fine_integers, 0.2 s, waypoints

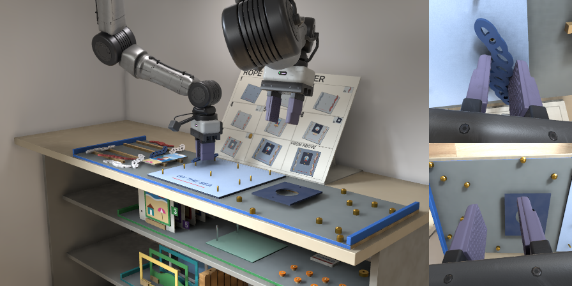R 106 -282 217, -26 -5 -97, -17 99 0, 36. L 253 114 40, 0 0 -100, 34 94 0, 23. Base. Camera -747 -977 415, 67 71 -22, 72 -69 0
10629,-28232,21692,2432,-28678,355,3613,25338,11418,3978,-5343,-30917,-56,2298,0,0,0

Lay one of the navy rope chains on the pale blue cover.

10627,-28240,21695,2432,-28678,355,3613,25424,11437,3420,-5343,-30921,-58,33,1,-9,2
